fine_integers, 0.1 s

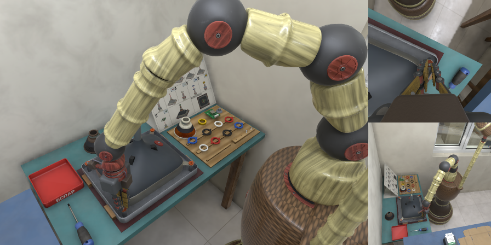R 517 333 69, 0 0 -100, -30 95 0, 8. Base. Camera 80 609 834, 45 -63 -63, -79 -61 5
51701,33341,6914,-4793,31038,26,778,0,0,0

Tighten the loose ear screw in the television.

51665,33389,6964,-4742,31060,57,0,22,4,2
